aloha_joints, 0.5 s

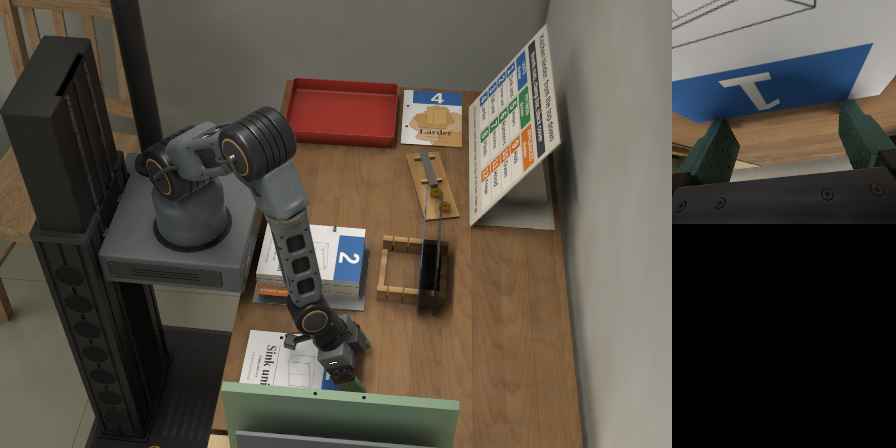R joints 40 43 123 114 20 -153, 420 -226 22, 48 1 -88, -1 100 0, 94. Torso joints 519. Base. Camera 494 -1216 1464, -8 68 -73, 99 12 0
[0.700, 0.755, 2.151, 1.995, 0.352, -2.667, 1.00, 0.519, 0.000, 0.000, 0.000]

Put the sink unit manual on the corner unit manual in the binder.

[0.832, 0.706, 2.295, 2.046, 0.413, -2.863, 1.00, 0.519, 0.000, 0.000, 0.000]
